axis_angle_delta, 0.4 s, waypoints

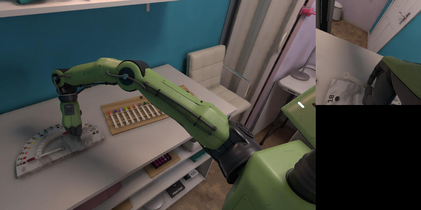R 497 -504 89, 1 -14 -99, 5 99 -14, 0, tips 17 35 106, 19 55 108, 7 43 70, -10 41 63. Base. Camera 374 66 659, -26 -72 -64, -95 31 4

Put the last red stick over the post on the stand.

position: 0.0 0.0 0.0; rotation: 0.85 -0.53 -0.01 0.1; thumb: 0.0 0.2 -0.1; index: 0.0 0.0 0.0; middle: 0.0 0.0 0.0; ring: 0.0 0.0 0.0
base: 8.3 0.0 0.1
